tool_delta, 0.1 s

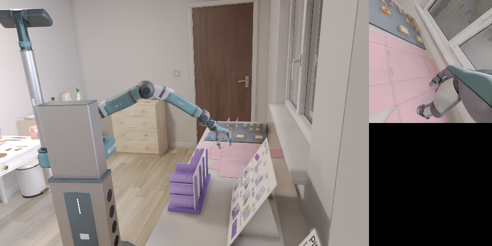R 216 565 1442, 13 99 -9, 93 -9 35, 36, tips 15 12 124, 15 82 125, 6 44 74. Base. Camera 669, -1 28 96, 100 5 0

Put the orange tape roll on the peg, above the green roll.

R500500500500500500501t500500500i500500500m499500500 B561500498
